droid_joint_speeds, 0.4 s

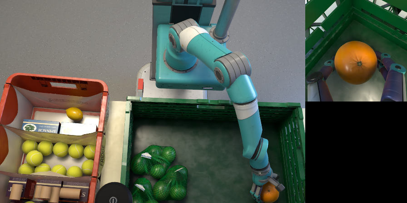R joints -28 51 82 37 12 39, 588 305 795, 51 40 -77, 62 -79 0, 67, tips 0 -42 122, 10 39 123, -10 38 123. Torso joints 446. Camera 693 -106 1875, -37 0 -93, -4 100 1

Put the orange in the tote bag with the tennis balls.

[0.00, -0.01, 0.01, -0.01, 0.01, 0.00, 0.55, 0.000, 0.014, -0.002, 0.000, -0.011, -0.003, 0.000, -0.013, -0.003, 0.000]
